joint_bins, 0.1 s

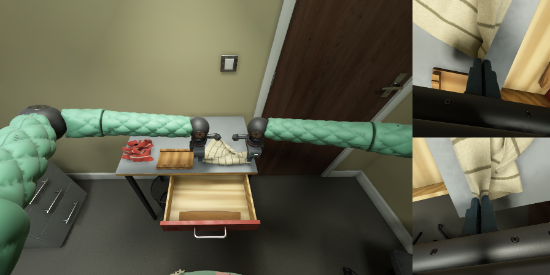R joints 71 51 -97 115 69 -76 -23, 647 -213 838, 0 0 -100, 100 1 0, 3. L joints 74 33 -100 110 70 -77 -9, 649 28 838, 0 -1 -100, -100 0 0, 2. Torso joints 758. Base. Head 0 46. Camera 145 -2 1517, 69 0 -72, 0 -100 0

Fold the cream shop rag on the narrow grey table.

128 128 128 128 128 128 128 6 128 128 128 128 128 128 128 5 128 128 128 128 128 128
